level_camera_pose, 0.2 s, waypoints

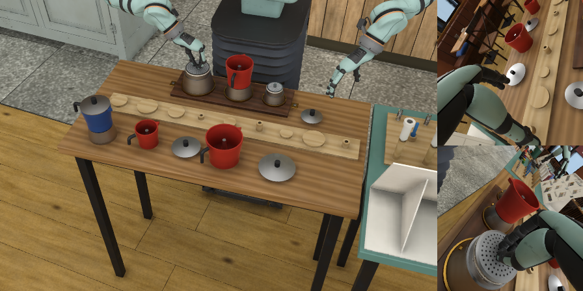R -76 889 1195, 10 100 2, 89 -8 -44, 3, tips 13 29 104, 18 46 106, 4 45 104. L 327 815 992, 0 100 0, 83 0 56, 81, tips 12 11 103, 18 -90 104, 3 -90 105. Base. Camera 1788, -1 73 69, 100 1 0
R481722549510600502589492456003t500500500i500500500m500500500 L582704498500600500583500556081t500500500i500500500m500500500 B500500500

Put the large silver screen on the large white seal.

R481722549508600502589493456000t502507498i500494498 B500499500
